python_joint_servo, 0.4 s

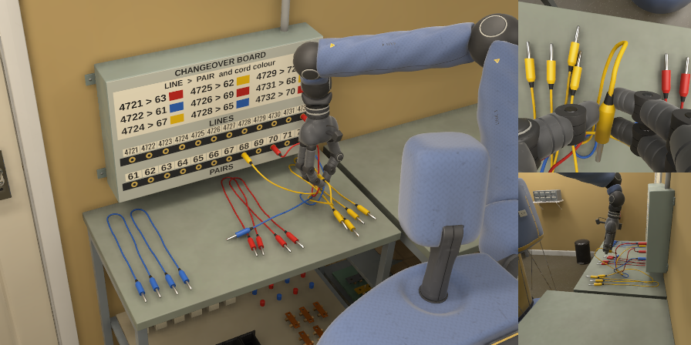R joints 123 33 -131 93 -76 35 47, 777 -298 147, -22 -2 -98, -6 100 0, 6, tips 0 -15 176, 15 13 178, -15 15 178. Torso joints 597. Base. Camera -484 616 1312, 69 -40 -60, -48 -88 3
arm.servo_j([2.149, 0.570, -2.294, 1.620, -1.331, 0.619, 0.818])
arm.gripper.move(0.006)
arm.move_thumb(0.000, -0.015, 0.176)
arm.move_index(0.015, 0.013, 0.178)
arm.move_middle(-0.015, 0.015, 0.178)
torso.move(0.597)
base.move(0.000, 0.000, 0.000)

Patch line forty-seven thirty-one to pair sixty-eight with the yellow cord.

arm.servo_j([2.243, 0.623, -2.259, 1.668, -1.284, 0.514, 0.863])
arm.gripper.move(0.000)
arm.move_thumb(0.000, 0.006, 0.166)
arm.move_index(0.015, -0.004, 0.171)
arm.move_middle(-0.015, -0.002, 0.170)
